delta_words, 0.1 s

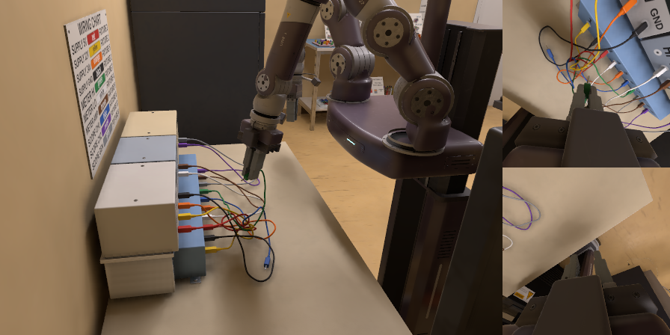R 155 452 1391, 0 98 -17, 33 16 93, 30. L 4 424 869, -22 97 -4, -73 -14 67, 11. Base. Camera 1415, 1 43 90, 100 -1 0

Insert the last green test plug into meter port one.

R right 0 tipaway 0 L left 48 down 8 away 21 tipnear 5 cw 19 tipleft 2 close 11 B500500500
